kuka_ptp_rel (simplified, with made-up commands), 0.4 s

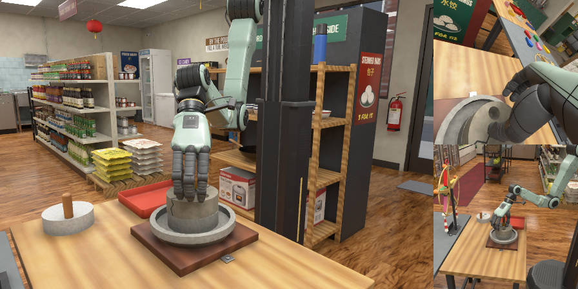R joints -42 14 104 12 -83 -18, 456 423 139, 0 0 -100, 46 89 0, 61, tips 25 16 149, 27 97 150, 5 97 150, -16 97 145. Torso joints 760. Camera 713 1004 371, -45 -87 -21, -89 46 0

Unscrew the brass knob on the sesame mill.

PTP_REL {A1 1.77, A2 -2.80, A3 4.38, A4 -0.47, A5 -1.16, A6 1.00}
GRIP(65.3)
SET_thumb({thumb_x -3.7, thumb_y -0.9, thumb_z -0.3})
